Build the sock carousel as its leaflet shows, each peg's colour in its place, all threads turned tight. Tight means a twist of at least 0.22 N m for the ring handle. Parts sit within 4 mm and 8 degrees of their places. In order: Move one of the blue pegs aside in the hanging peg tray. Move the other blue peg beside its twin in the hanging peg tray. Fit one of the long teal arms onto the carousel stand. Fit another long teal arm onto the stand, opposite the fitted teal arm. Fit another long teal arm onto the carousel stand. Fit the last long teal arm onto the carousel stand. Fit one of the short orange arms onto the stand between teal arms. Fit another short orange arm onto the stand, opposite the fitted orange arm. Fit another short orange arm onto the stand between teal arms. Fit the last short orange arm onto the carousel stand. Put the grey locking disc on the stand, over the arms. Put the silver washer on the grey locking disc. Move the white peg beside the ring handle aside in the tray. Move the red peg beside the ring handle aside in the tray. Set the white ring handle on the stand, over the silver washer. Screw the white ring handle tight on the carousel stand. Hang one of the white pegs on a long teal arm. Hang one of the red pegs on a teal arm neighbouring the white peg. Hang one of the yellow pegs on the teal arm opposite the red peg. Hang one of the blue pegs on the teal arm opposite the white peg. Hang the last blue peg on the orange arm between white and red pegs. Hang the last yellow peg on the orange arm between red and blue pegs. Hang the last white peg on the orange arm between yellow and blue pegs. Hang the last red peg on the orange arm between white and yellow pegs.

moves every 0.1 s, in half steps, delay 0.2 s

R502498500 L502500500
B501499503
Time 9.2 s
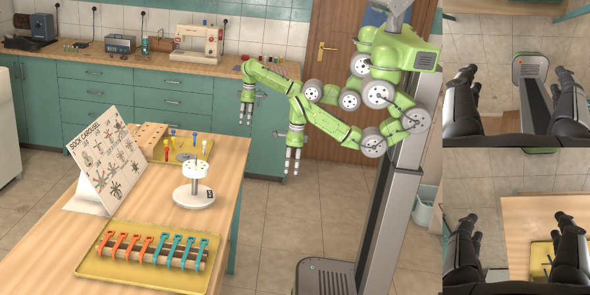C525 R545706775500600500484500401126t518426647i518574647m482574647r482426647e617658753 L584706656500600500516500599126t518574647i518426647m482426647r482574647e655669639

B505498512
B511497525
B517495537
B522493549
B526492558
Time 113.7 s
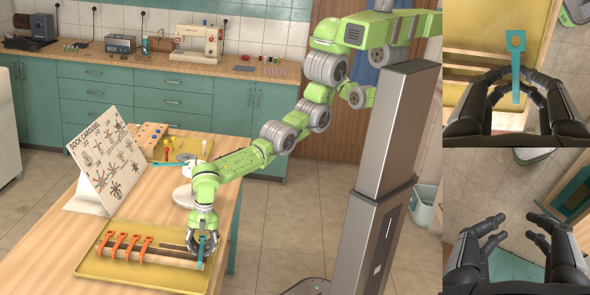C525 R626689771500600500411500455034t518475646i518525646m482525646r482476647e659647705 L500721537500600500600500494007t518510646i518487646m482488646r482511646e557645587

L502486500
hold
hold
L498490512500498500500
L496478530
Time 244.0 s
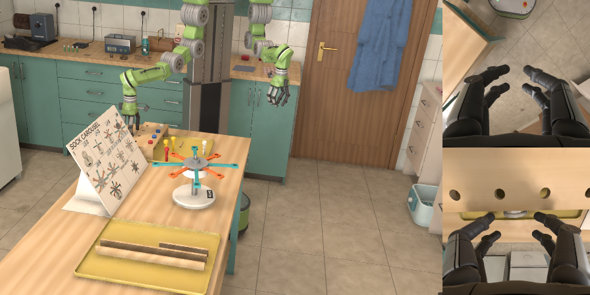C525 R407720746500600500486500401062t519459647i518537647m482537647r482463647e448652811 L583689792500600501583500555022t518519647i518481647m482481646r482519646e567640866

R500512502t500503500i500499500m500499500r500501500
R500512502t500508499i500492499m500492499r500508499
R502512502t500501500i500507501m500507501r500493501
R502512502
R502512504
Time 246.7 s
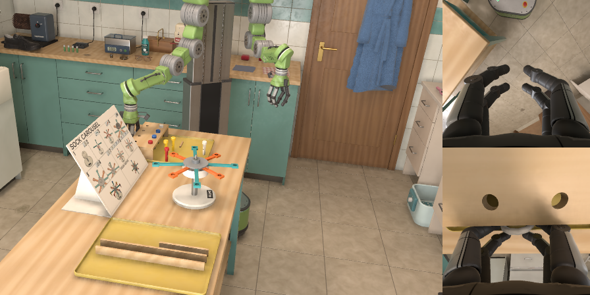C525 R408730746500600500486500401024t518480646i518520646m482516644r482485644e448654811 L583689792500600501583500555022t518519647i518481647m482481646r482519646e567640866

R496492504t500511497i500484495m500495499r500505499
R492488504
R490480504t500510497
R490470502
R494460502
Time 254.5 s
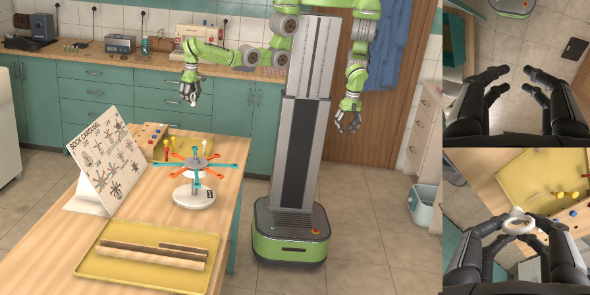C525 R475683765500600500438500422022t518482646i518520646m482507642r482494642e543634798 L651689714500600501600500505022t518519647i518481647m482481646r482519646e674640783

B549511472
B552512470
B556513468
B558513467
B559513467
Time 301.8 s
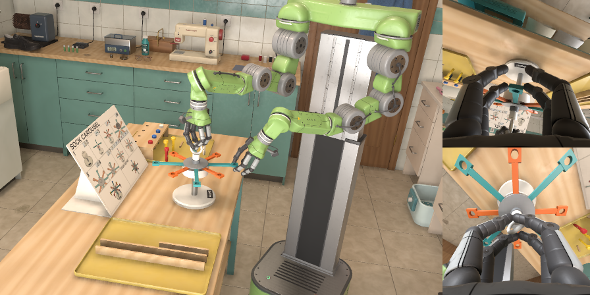C525 R489680633500600500424500565000t518487644i518502642m482511645r482497641e544627687 L531702637449585511508517402027t518522647i518479647m482478647r482522647e635654660

Rt500519490i500483488m500474483r500517489
Rt500527481i500471474m500463469r500529475
Rt500519488i500478483m500472480r500522484
Rt501512493i500486491m500480488r500514492
Rt501505498i500494498m500489495r500505499
Rt500499501i500503503m500498500r500497503
Rt500496502i500508505m500502502r500493505
hold
Rt500499501i500507504r500493504
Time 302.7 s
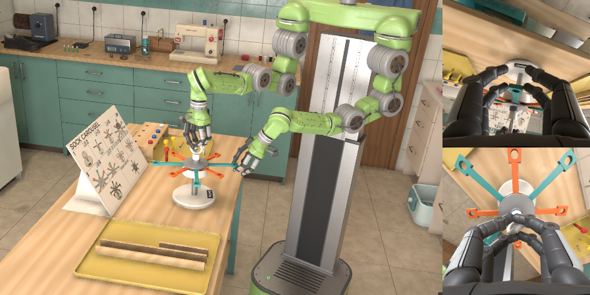C525 R489680633500600500425500566000t518489643i518501642m482509644r482498640e544627687 L531702637449585511508517402027t518522647i518479647m482478647r482522647e635654660

Rt500507497i500498499m500489495r500501499
Rt500520490i500481487m500473483r500516489
Rt500529481i500470473m500462469r500529475
Rt500521488i500477483m500472480r500522485
Rt500513493i500486491m500480488r500514492
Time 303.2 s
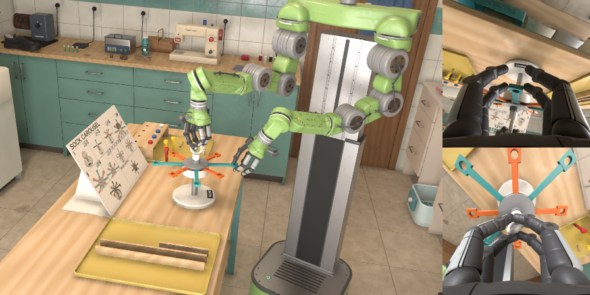C525 R489680633500600500425500566000t518491642i518501641m482507642r482498639e544627687 L531702637449585511508518402027t518522647i518479647m482478647r482522647e635654660

Rt500506497i500495498m500489495r500505499
Rt500499500i500503502m500498500r500496503
Rt500496502i500508505m500502502r500492505
Rm500501501
Rt500499501i500507504
Rt500502499i500505502m500496499r500495503
Rt500514492i500489492m500479488r500511493
Rt500525484i500475479m500466475r500524481
Rt500525483i500472476m500465471r500527477
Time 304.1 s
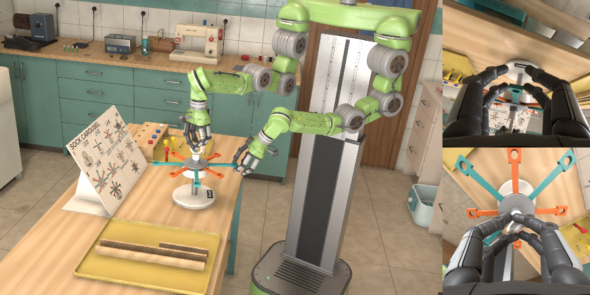C525 R489680633500600500425500566000t518488644i518501642m482510645r482498641e544627687 L531702637449585511508517402027t518522647i518479647m482478647r482522647e635654660

Rt500517489i500480485m500473481r500520486
Rt500511494i500488493m500481489r500512494
Rt500505498i500497499m500490496r500504500
Rt500498502i500505504m500499501r500495504
Rt500497502i500508505m500501502r500492505
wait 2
Rt500507497i500499499m500489495r500501500
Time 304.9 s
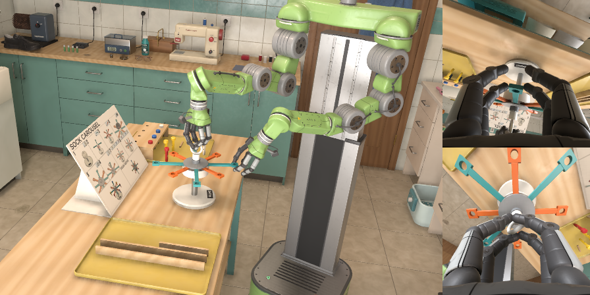C525 R489680633500600500425500566000t518487644i518501642m482511646r482498640e544627687 L531702637449585511508517402027t518522647i518479647m482478647r482522647e635654660

Rt500518490i500483488m500473483r500516489
Rt500527481i500471474m500462468r500528476
Rt500519488i500479484m500471479r500521485
Rt500512493i500487492m500480487r500513492
Rt500506498i500495499m500489495r500505499
Rt500499501i500504504m500497500r500496504
Rt500497502i500508505m500502502r500492505
Rm500501501
hold
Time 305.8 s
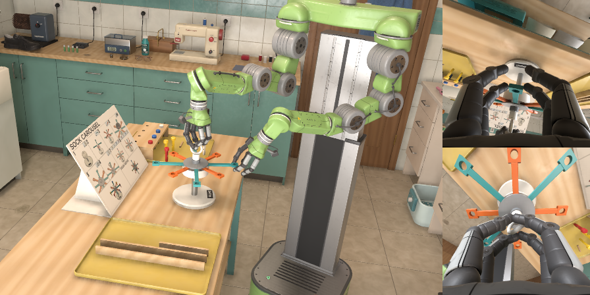C525 R489680633500600500425500566000t518489643i518501641m482509645r482498640e544627687 L531702637449585511508517402027t518522647i518479647m482478647r482522647e635654660

Rt500507497i500499499m500489495r500501500
Rt500519490i500484488m500473483r500516489
Rt500528481i500472475m500462469r500528476
Rt500519488i500479484m500471479r500521485
Rt501512493i500487492m500480487r500513492
Rt501506498i500495499m500488495r500505499
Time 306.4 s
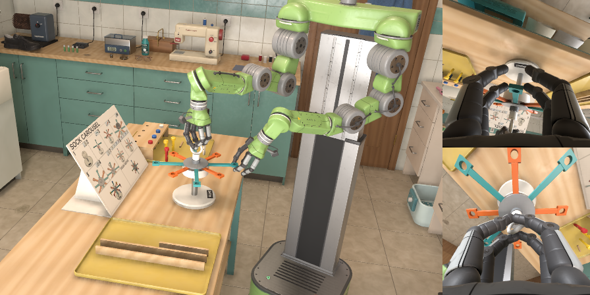C525 R489680633500600500425501566000t518490643i518501640m482508643r482498639e544627687 L531702637449585511508518402027t518522647i518479647m482478647r482522647e635654660

Rt500499501i500504504m500497500r500496504
Rt500497502i500508505m500502502r500492505
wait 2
Rt500507497i500499500m500489495r500501500
Rt500518489i500484488m500473482r500516489
Rt500525483i500475479m500465473r500525480
Rt500516490i500483488m500475483r500517488
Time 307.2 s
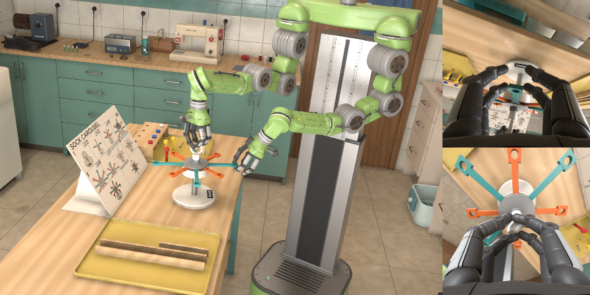C525 R489680633500600500425500566000t518490643i518501641m482508644r482498640e544627687 L531702637449585511508518402027t518522647i518479647m482478647r482522647e635654660

Rt500509496i500492496m500484492r500509496
Rt500502500i500500502m500494498r500500502
Rt500497502i500508506m500502502r500492505
Ri500508505
hold
Rt500502500i500506503m500497499r500495503
Rt500514493i500489493m500480488r500511494
Rt500525484i500476480m500466474r500524481
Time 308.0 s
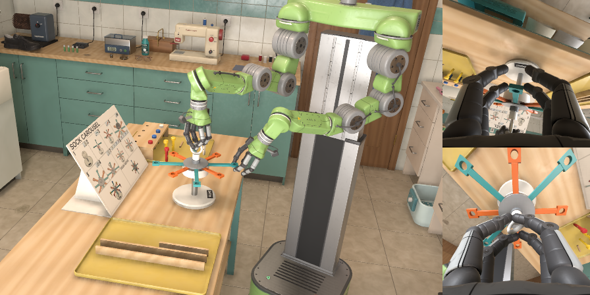C525 R489680633500600500425500566000t518487645i518501642m482510646r482497640e544627687 L531702637449585511508517402027t518522647i518479647m482478647r482522647e635654660

Rt500524483i500474478m500466473r500526479
Rt500516490i500482487m500475483r500518488
R504500502500486502500t500513492i500486491m500479486r500515491 Lt500504500i500496500m500496500r500504500
R504500502500444502500t500501498i500500499m500493495r500500499
R504492502500424500500t500485503i500521506m500515503r500480506
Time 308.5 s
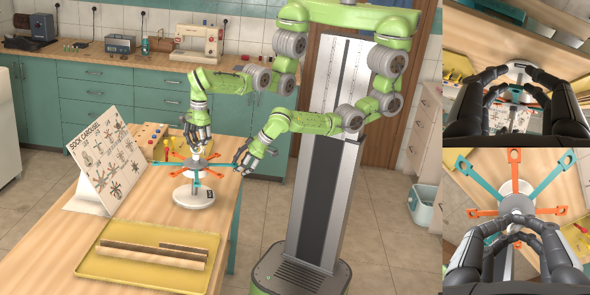C525 R489681633500600500422500563000t518491642i518501640m482507643r482498639e544628687 L531702637449585511508518402029t518523647i518478647m482478647r482522647e635654660

R502476500500450500500t500477504i500531508m500525505r500470507
R502464500t500481504i500527507m500524505r500473506 L502494500
R502460500t500491501i500514502m500514502r500485502 L502486500
R504464502t500500501i500503500m500503500r500496501 L504478500
R502472508t500502500m500499499r500501500 L504476502
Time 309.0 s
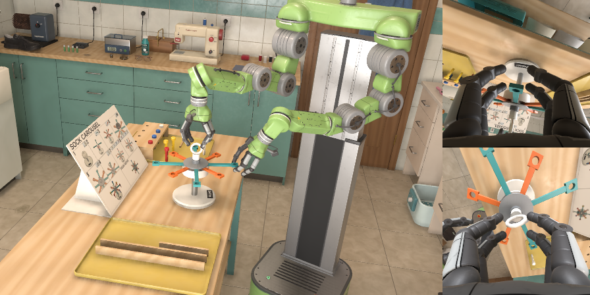C525 R489675633500600500405500532043t518470646i518529647m482530648r482470646e544626687 L531701637449585511508518402035t518526647i518475647m482474647r482526647e634654660

R500482520502500498500t500503501i500498500m500498500r500503501 L502474502
R496488542506502498500t500502500m500497500 L502474502
R492498566508502498500t500502500i500498500r500503501 L506470496500500498500
R490514588510502496500i500498500r500502500 L514466486500498494500
R490528600510502494500m500498500r500502500 L526470470502494490500
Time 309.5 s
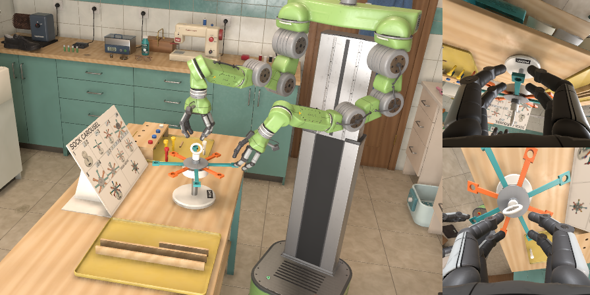C525 R488671641501600503406500533039t518473647i518528647m482528647r482472647e544623691 L531695636449585511508517402035t518526647i518475647m482474647r482526647e634652659

R494538606512502494500t500501500 L542488446502488482500
R496544606514502496500 L558506426502486474500
R500546604514504496500t500501500i500499500r500501500 L570516414502484470500
R502546602514504494500 L576520410500482470500
R506544602512502494500t500501500m500499500r500501500 L578520412500482472500
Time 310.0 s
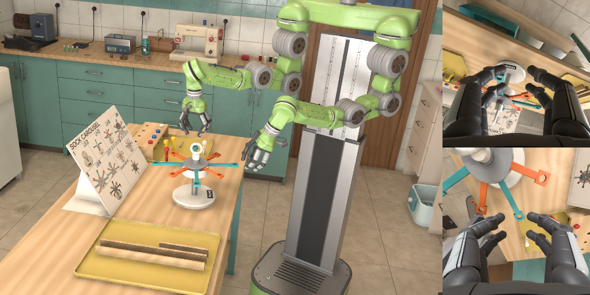C525 R486681669506599513406501535036t518474647i518526647m482526647r482474647e547631702 L543693621464593508521516404035t518526647i518475647m482474647r482526647e632646654

R510544606514502496500r500501500 L582520414498482472500
R514544604514502496500 L584520418496482472500
R516546604514502496500 L584518422496482472500
R520546602512504496500 L580518426496482474500
R522546600514504496500 L572518436496486478500
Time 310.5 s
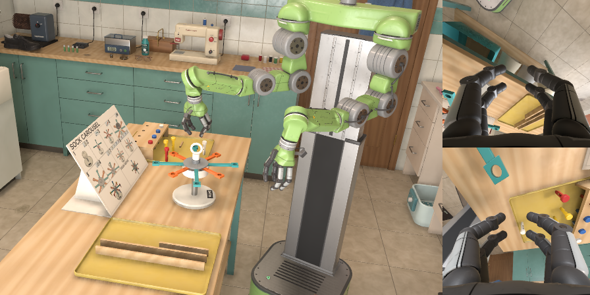C525 R488693696511597523407501537035t518475647i518525647m482525647r482475647e553640711 L565699598487599503540508409035t518526647i518475647m482474647r482526647e632643646

R526548600514502496500 L554512454496490484500
R528548598514502496500 L534506472496494490500
R528544592514502496500 L516502488
R526536578512502496500
R520526556508500498500
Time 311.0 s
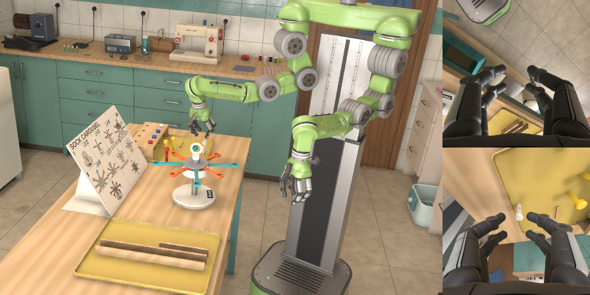C525 R495706722515593533408501540034t518475647i518525647m482525647r482475647e561649718 L577702587500600500548500412035t518526647i518475647m482474647r482526647e632642641

R514516532506500500500
R508508512
hold
R502498500
hold
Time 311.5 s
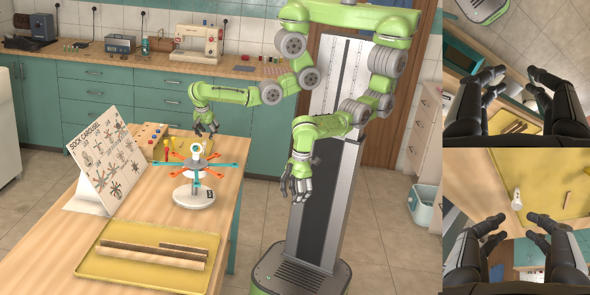C525 R498710731517591537409500540034t518475647i518525647m482525647r482475647e563652719 L577702587500600500548500412035t518526647i518475647m482474647r482526647e632642641

hold
R500514502e496496500 Le498488498
R496530500
R496534500
R500530500
R502516500
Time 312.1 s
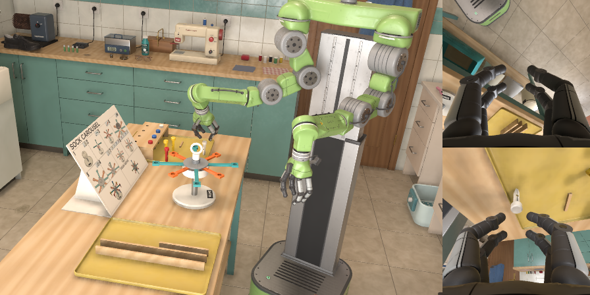C525 R497714731517591537409500541034t518475647i518525647m482525647r482475647e562653719 L577702587500600500548500412035t518526647i518475647m482474647r482526647e632641641

hold
R504498502
hold
Rt500503500i500497500m500496500r500503500
Rt500508500i500491500m500490500r500508500
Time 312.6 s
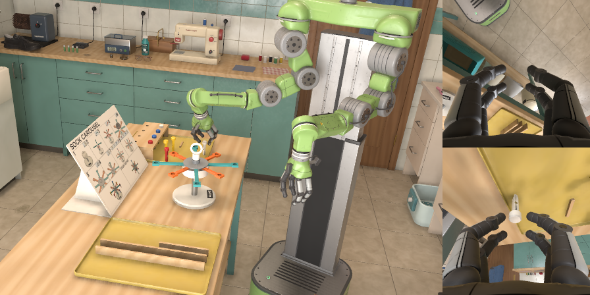C525 R497717731517591537409500540034t518475647i518525647m482525647r482475647e562654719 L577702587500600500548500412035t518526647i518475647m482474647r482526647e632641641

Rt500511500i500489500m500494500r500511500
Rt500505500i500494500m500494500r500505500
Rt500504500i500495500m500495500r500505500
Rt500504498i500492497m500492497r500505498
Rt500510496i500484494m500486494r500513495
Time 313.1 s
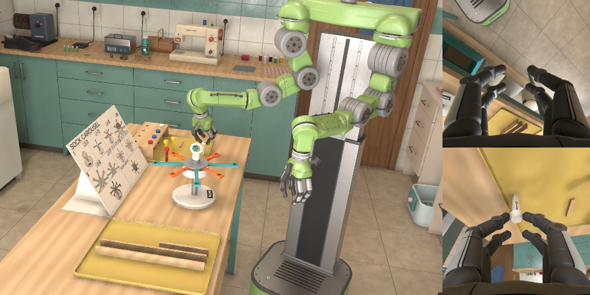C525 R497717731516591537409500540019t518483647i518518647m482517647r482483647e562654719 L577702587500600500548500412035t518526647i518475647m482474647r482526647e632641641

Rt500514494i500478490m500482491r500517492
R502494500i500480491
R502470500t500515494i500479491m500490496r500510496
R502448502
R502456500
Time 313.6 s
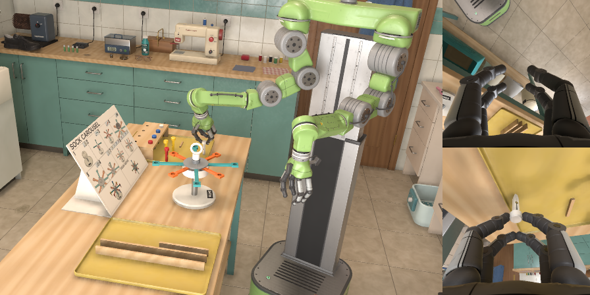C525 R497716731517591537409500540016t518484646i518516647m482505642r482493643e562653719 L577702587500600500548500412035t518526647i518475647m482474647r482526647e632641641

hold
hold
hold
hold
hold
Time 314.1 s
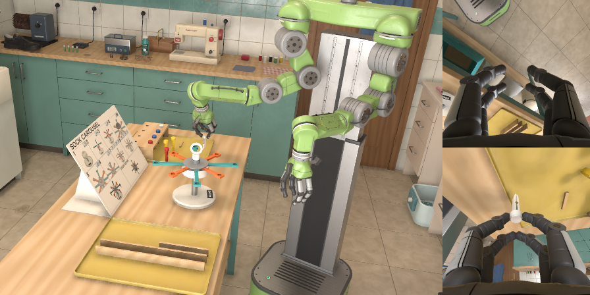C525 R497709730516591537408500540016t518484646i518516647m482505643r482494643e563650719 L577702587500600500548500412035t518526647i518475647m482474647r482526647e632641641

R502498502
hold
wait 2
R500492484496490500500 L520500496500494500500
R498482464494478500500 L542500488500490500500
R496468438490460500500 L576500480500484500500
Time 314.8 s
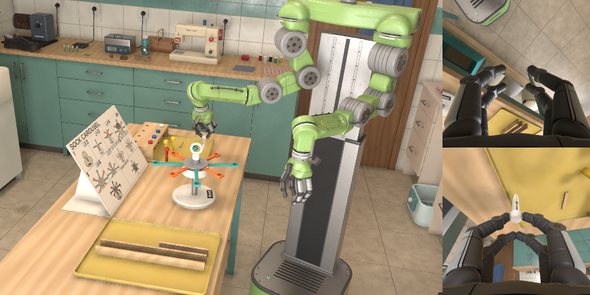C525 R496709730516591537408500540016t518484646i518516647m482505643r482494643e563650719 L577702587500600500548500412035t518526647i518475647m482474647r482526647e633641641

R496458414488446500500 L602498476500478500500
R500450398488436502500 L614498478500474500500
R504446394488434502500 L610500484500476500500
R506444392490434502500 L586500490500482498500
R508444392494436504500 L558500496500488498500
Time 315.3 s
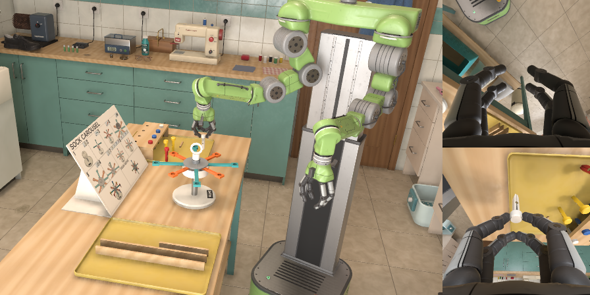C525 R495700710500594533400501496016t518484646i518516647m482505643r482494643e567648717 L599702582499600500563500422035t518526647i518475647m482474647r482526647e646643646

R514446394498438504500 L528498498500492498500
R518444394500440504500
R526444396502444506500e498490488 Le498512496
R532446396504448506500
R542454396506454506500
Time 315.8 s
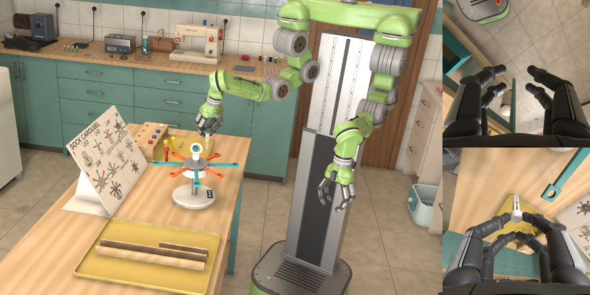C525 R497685681479595525418497442016t518484646i518516647m482505643r482494643e568645712 L610702580500600500569500428035t518526647i518475647m482474647r482526647e649644647

R550468398506458506500
R560482400506462506500
R568494404506468504500
R574498412504476502500
R572500426502482502500
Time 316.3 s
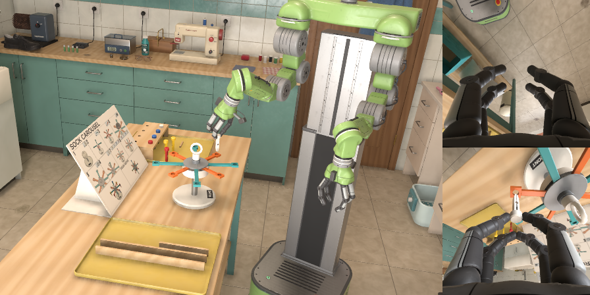C525 R509676653465591520447498415016t518484646i518516647m482505643r482494643e568642703 L610702580500600500569500428035t518526647i518475647m482474647r482526647e649645647

R556502450500490502500
R538504472
R518502490498498498500
hold
R500498502
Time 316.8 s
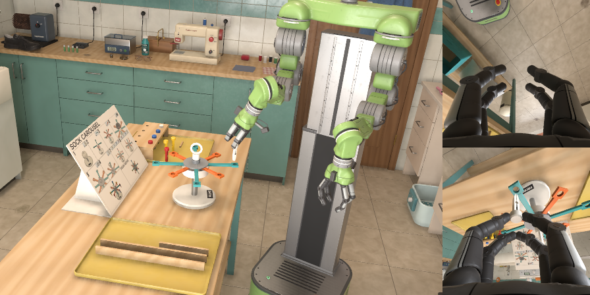C525 R524677638461590518457499410016t518484646i518516647m482505643r482494643e571640698 L610702580500600500569500428035t518526647i518475647m482474647r482526647e649645647

hold
hold
hold
R500500504
Re494536486
hold
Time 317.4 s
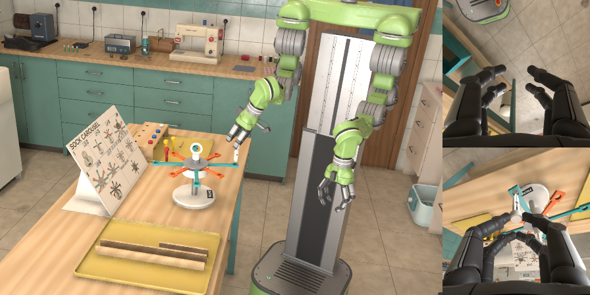C525 R524677638461591517458499409016t518484646i518516647m482505643r482494643e571640698 L610702580500600500569500428035t518526647i518475647m482474647r482526647e649645647

Re494536484
Re494536484
Re494536484
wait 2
R500502502500500502500
R500508502e498514494 Le498498498
R500516502
R500524500
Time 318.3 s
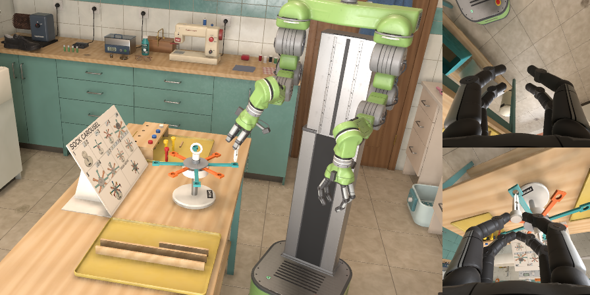C525 R523678638461590517458499409016t518484646i518516647m482505643r482494643e571642698 L610702580500600500569500428035t518526647i518475647m482474647r482526647e649645647

R500534500500500502500
R500542502
R502550504
R502550502500500500500
R500540502
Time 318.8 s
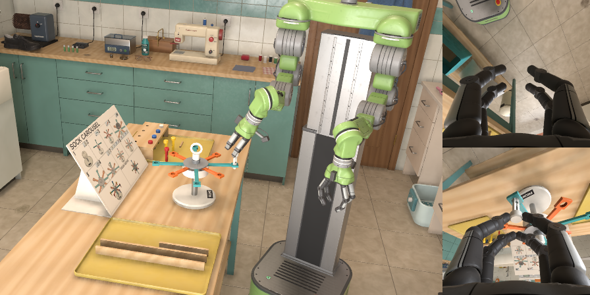C525 R523688637460590517458499409016t518484646i518516647m482505643r482494643e571647699 L610702580500600500569500428035t518526647i518475647m482474647r482526647e649645647

R500524502
R502512504
hold
hold
hold
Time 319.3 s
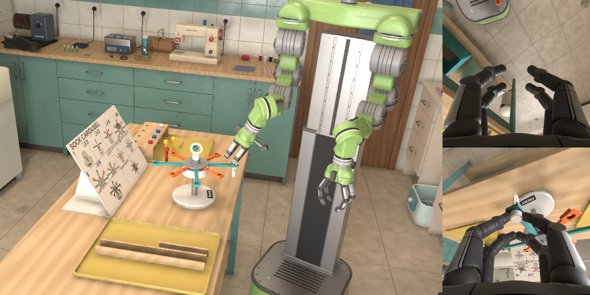C525 R523694637460590517458499409016t518484646i518516647m482505643r482494643e571650699 L610702580500600500569500428035t518526647i518475647m482474647r482526647e649645647

R500500502t500508497i500489496m500495498r500505498
Rt500499500i500499500m500499500r500501500
Ri500501500m500501500r500499500
Rt500499500i500501500m500502500r500498500
Rt500498500i500502500m500502500r500498500
Rt500497500i500502500m500503500r500497500
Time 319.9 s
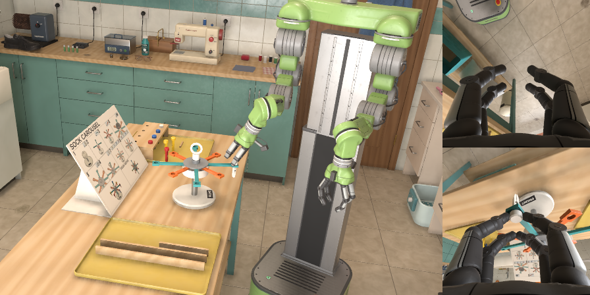C525 R523694637460590517458499409020t518482647i518518647m482506643r482492644e571650699 L610702580500600500569500428035t518526647i518475647m482474647r482526647e649645647

Rt500491500i500508500m500513502r500488502
Rt500493500i500506500m500515503r500487502
Rt500497500r500488502
Rm500508501r500493501
R500494502t500501500r500496501
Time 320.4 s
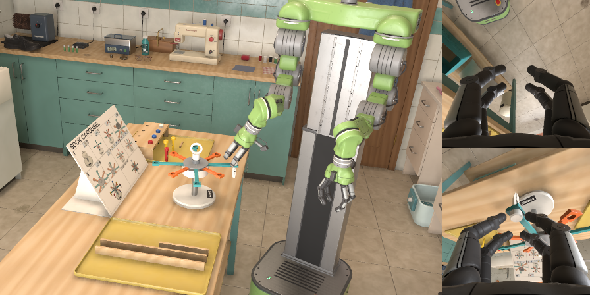C525 R523694638460590517458499409034t518474647i518525647m482519646r482481645e571650699 L610702580500600500569500428035t518526647i518475647m482474647r482526647e649645647

R500484502
R496470506
R490458512500502498500r500499500
R474460528498504498500
R450474548498504496500
